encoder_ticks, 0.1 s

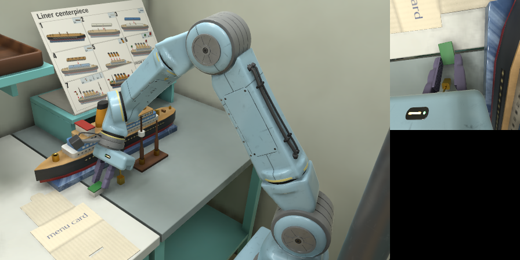R joints -13 29 -6 108 29 59 47, 528 164 28, -3 50 -87, 100 5 0, 23. Torso joints 334. Camera -53 577 571, 50 -71 -49, -79 -61 6
1901,2375,1975,3279,2378,2720,2586,23,334

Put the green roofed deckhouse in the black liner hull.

1900,2373,1975,3278,2376,2722,2587,0,334
